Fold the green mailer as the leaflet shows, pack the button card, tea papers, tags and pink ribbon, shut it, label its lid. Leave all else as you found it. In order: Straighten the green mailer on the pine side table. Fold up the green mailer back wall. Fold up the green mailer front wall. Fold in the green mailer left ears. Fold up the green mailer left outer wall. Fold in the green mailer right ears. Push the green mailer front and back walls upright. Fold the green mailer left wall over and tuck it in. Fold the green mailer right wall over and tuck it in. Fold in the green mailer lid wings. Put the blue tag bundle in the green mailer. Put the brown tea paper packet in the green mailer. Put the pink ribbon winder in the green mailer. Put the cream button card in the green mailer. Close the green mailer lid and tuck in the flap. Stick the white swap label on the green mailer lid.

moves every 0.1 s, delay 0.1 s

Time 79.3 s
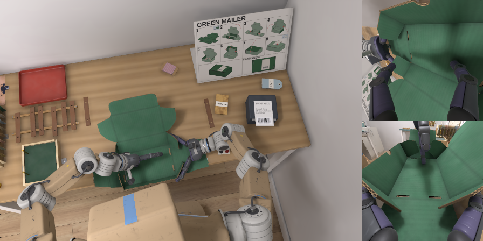C569 R487852341407531479477500597126t500398627i500602628e561791317 L465843336555579526422560482120t500569646i500432647e381787287

hold
hold
R500498497t500506505i500493505
R501499495t500512510i500486509
R502499494t500502502i500492506
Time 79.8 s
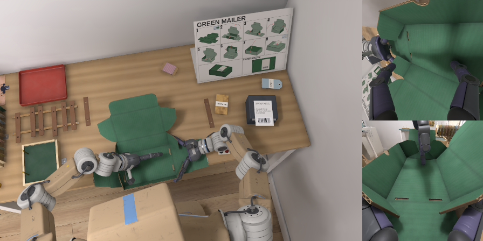C569 R485852341407531479478500598126t500399627i500602629e561792316 L465844336555579526422560482120t500569645i500432647e381787287

R503499494i500499501
R502499496t500500499i500497503 Lt500507499
R502498498t500506503i500490507
R502497499t500506503
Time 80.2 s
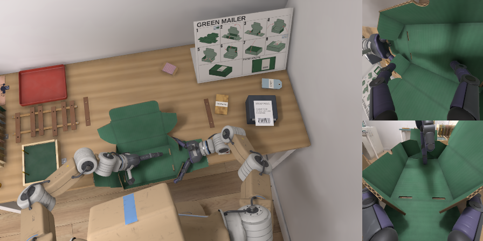C569 R486852339407531479478500598126t500402630i500597632e563793314 L465844336555579526422560482120t500569645i500432647e381787287

R502497498t500507504i500487507
Rt500505503i500489505
Rt500511507i500483507 Lt500508498
R499498499 L499499499500500500500
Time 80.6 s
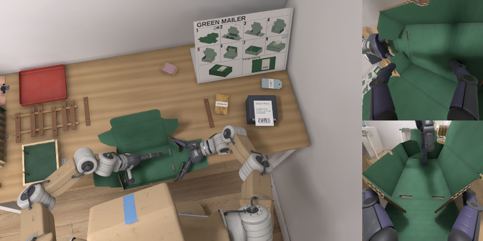C569 R487852339407531479478500598126t500410634i500589638e564793314 L465843336555579526422560482120t500568646i500432647e381787287

Ri500489504
Rt500505503i500492503
R500499498t500504503 L499500498t500504498
Rt500515509i500483508 Lt500503498
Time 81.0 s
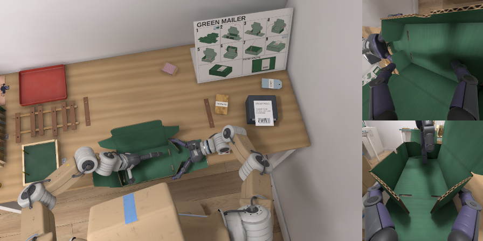C569 R487852339407531479478500598126t500417639i500579642e564792314 L465843336554580526421559482123t500572646i500432647e381786288

Rt500516508
Rt500516508i500480509 Lt500501499
Ri500481507
Lt500499501
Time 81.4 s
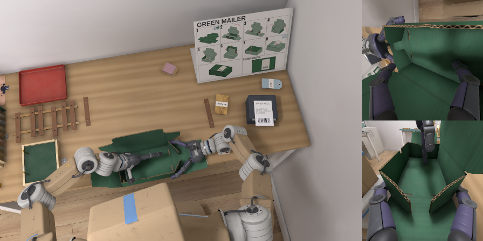C569 R487851339407531479478500597126t500422644i500575645e564792314 L465843336555580526422559482124t500573644i500432647e381787287

R499499497 L499502498500500497500t500498501
R499499497500501500500t500512504i500483505 L499503497501500496500t500497501
R500498497t500510503i500484505 L500504497t500497501
R500498498t500511504i500481506 Lt500497502
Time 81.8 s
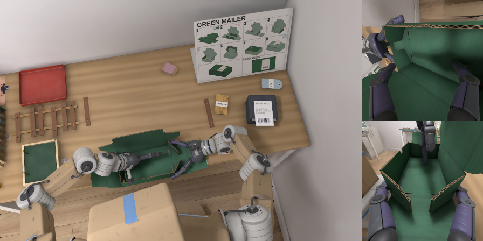C569 R488851339407531479478500598126t500422644i500576645e564792314 L464843336556579526422561482123t500571645i500432647e380787287

R501498499t500512504i500480506
hold
R502498500 Lt500498501
Rt500508503i500484505
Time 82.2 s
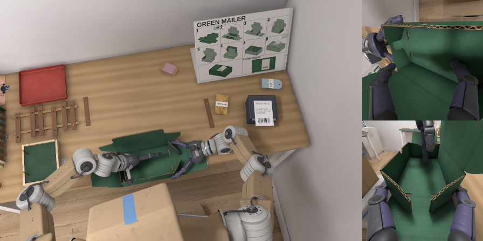C569 R488851339407531479478500598126t500422644i500576645e565793313 L464843336555579526422560482121t500569646i500432647e380787287

R502499500t500506503i500488505
Rt500505502i500490504
R501500499t500505502i500493503
Rt500508503i500488504
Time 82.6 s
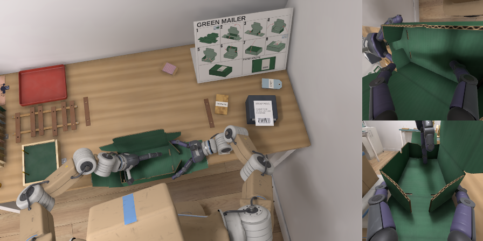C569 R488851339407531480478500598126t500421644i500576646e565792313 L464843336555579526422560482119t500568646i500432647e380787287

R501500498t500512505i500482506
Rt500513505i500480506
hold
Ri500480506
Rt500512504 L502501498
L502494498500501497500
L502485497500502497500
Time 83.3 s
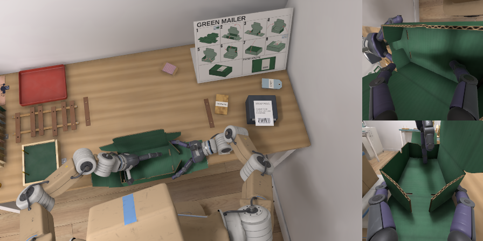C569 R488851339407531480479500598126t500422644i500575646e565792314 L464843336555579526422560482119t500568646i500432647e380787287

R501500498500500500500 L501477498t500501500
Rt500511505 L499473498
Rt500508504i500485505 L497465498
L495459497500499498500
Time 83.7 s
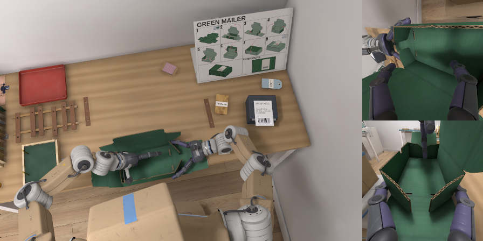C569 R488851339407531480479500598126t500421644i500575646e565792314 L464836335557578525423562484120t500568647i500432647e379784288

Rt500508503i500486504 L490461493497495495500
Ri500488504 L484468489493490491500
Rt500508503i500489504 L479479486491485487500
Rt500507503 L476488485490482485500
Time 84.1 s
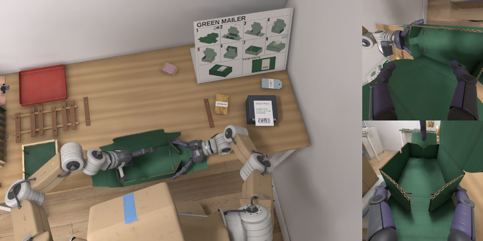C569 R488851339407531479478500598126t500421644i500575646e565792314 L460821333561575527429566475120t500569647i500432647e373779288

Ri500490504 L475493483489482485500
Rt500509504i500484505 L474496482489482485500
Rt500512505i500480506 L474498482490481485500
Ri500479506 L473500482490481485500
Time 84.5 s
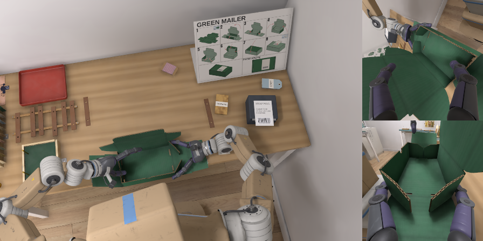C569 R488851339407531480478500598126t500421644i500576646e565792314 L452817328567567531450572452120t500569647i500432647e361782273

L473502482490481485500
Rt500512504 L473504482490481484500
Rt500510504i500481506 L474506484491481485500
Rt500509503i500483505 L474508485491480485500
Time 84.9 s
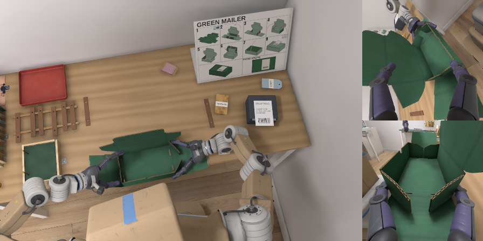C569 R489851339407531479478500598126t500421644i500575646e565792314 L439818321570557542485570430120t500569647i500432647e351781252

Rt500510504i500481506 L474510487491479486500e489484460
Rt500511504i500479506 L475512488491480486500
Rt500510504i500481506 L476514489491480487500
Ri500483505 L477516489492479487500
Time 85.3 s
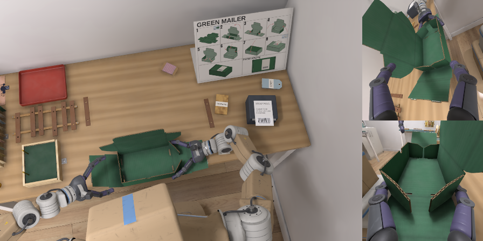C569 R488851339407531480479500598126t500421644i500575646e565792314 L428822316567550554520558421120t500569647i500432647e346775235

Rt500508503i500485505 L479517490492478487500
Ri500486505 L479519490492478487500
Ri500487504 L480519492492478488500
Rt500510504i500482505 L482521493492478488500
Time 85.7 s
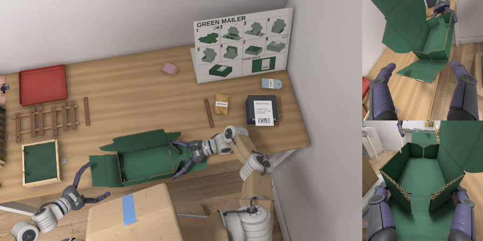C569 R488851339407531480479500598126t500421644i500575646e565792314 L418829312558546567553541426120t500569647i500432647e346772225

Rt500512504i500479506 L486523497492479489500
L490524504493481490500
Rt500510504i500482506 L500523520495487493500
Rt500508503i500484505 L509521532498494496500
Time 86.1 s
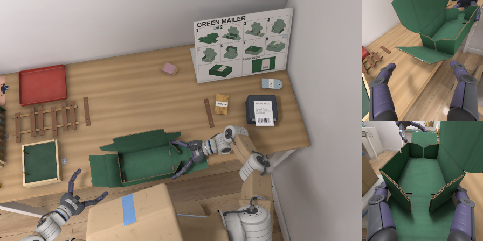C569 R488851339407531480479500598126t500421644i500575646e565792314 L411839312544547577578523442120t500569647i500432647e351778219

Rt500507503i500487504 L509512524
Rt500506503i500490504 L505504509
Rt500506503i500493503 Lt500500499
hold
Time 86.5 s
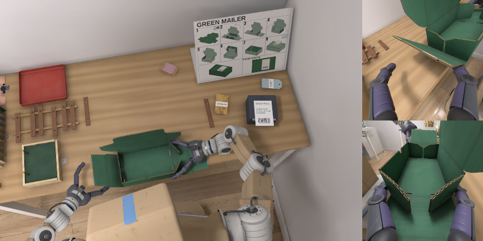C569 R488851340407531480479500598126t500420643i500574646e565792314 L413846321541546578582518446120t500569647i500432647e357788223

Rt500508503i500489504
Rt500511504i500483505
Rt500512505i500480506
Ri500480506 L501499500
Ri500480506
Rt500511504i500481506
Rt500509503i500484505 Lt500500501
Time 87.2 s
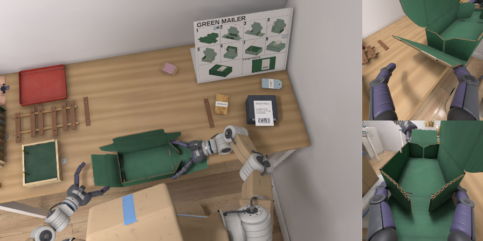C569 R488851339407531480478500598126t500421644i500575646e565792314 L414846321541547578582519446120t500569646i500432647e357788223

Ri500485505
Rt500508503i500487504 L504496501501501502500t500488500i500512500
Ri500488504 L509491504502504505500
Rt500507503 L514488507504507508500i500511500
Ri500489504 L517487508506508510500t500495500i500511500
L519488508507509512500t500496500i500505500
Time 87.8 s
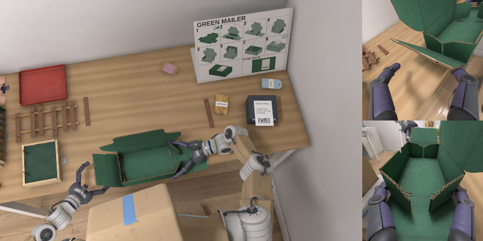C569 R488851339407531480479500598126t500421644i500575646e565792314 L417843322543547577578525442097t500557646i500443647e357789225

L519490507508510513500t500495500i500505500
L517492505508510513500t500496500i500501500
Rt500510504i500484505 L516493503509510512500t500501500i500507500
Rt500512505i500480506 L514494502509509512500t500498501i500514500
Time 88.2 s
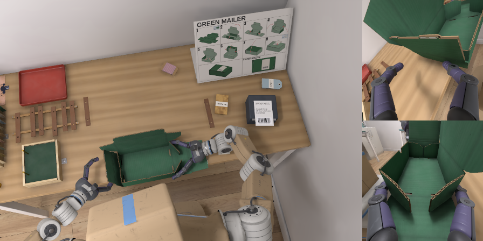C569 R488851339407531480479500598126t500421643i500575646e565792314 L424840325545546577563545436085t500551646i500450647e359791229

L512494500510508512500t500494500i500516499
Rt500510504i500483505 L511495498511507512500t500492500
Rt500509504i500484505 L510495496512507512500t500500499i500491500
Rt500508503i500486505 L509496496511507512500t500503500
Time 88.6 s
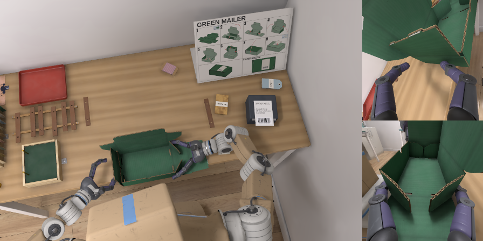C569 R489851339407531480479500598126t500421644i500575646e565792314 L428838326546544577547561437067t500547646i500463646e361793229

Ri500487504 L509497497510508512500t500505500
Rt500508503i500488504 L509498497509510512500t500504500
Ri500489504 L509499497508511512500t500504500
L508499498506511512500t500505500
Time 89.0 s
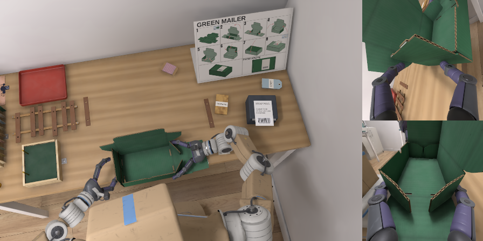C569 R489851339407531480478500598126t500420643i500575646e565792314 L432836325549540578525579444077t500547646i500453647e361794229

L508498499505512512500
L508498499505512512500
Rt500510504i500484505 L508498499504513512500
Rt500513505i500480506 L507498499503513512500
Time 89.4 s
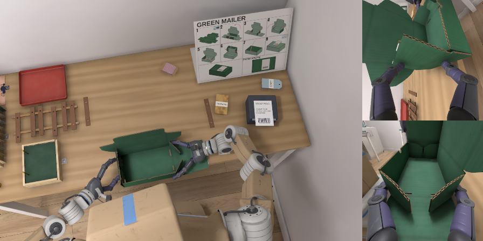C569 R489852339407531479478500598126t500420643i500575646e565792314 L435836324554543573501586449082t500551646i500452646e359793233

L506498499503513512500t500498500
Rt500511504i500483505 L505498499503510510500
Rt500510504i500484505 L503499499501506505500t500498500
Rt500509504i500486505 L502499499500502502500
